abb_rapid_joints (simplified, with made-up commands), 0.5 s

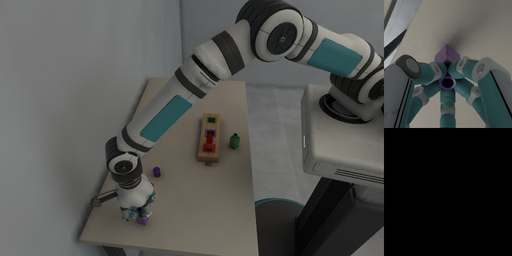R joints -34 56 77 0 47 134, 590 361 89, 0 0 -100, -17 -99 0, 14, tips 0 -16 146, 15 -5 146, 8 12 146, -9 12 145, -15 -4 146. Torso joints 804. Base. Camera 322 670 771, 22 -69 -68, -96 -29 -2
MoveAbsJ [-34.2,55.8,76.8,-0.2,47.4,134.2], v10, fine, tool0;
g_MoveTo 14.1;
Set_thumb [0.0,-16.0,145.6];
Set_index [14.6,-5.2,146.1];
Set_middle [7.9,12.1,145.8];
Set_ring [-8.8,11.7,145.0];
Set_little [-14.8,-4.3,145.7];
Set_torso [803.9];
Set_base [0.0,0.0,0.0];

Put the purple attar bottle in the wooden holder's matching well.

MoveAbsJ [-27.0,41.9,96.3,0.3,42.0,124.9], v300, fine, tool0;
g_MoveTo 0.0;
Set_thumb [0.0,-6.4,140.5];
Set_index [-1.0,0.3,136.6];
Set_middle [0.3,-0.4,137.2];
Set_ring [-1.6,2.5,137.7];
Set_little [-1.2,-1.3,137.6];
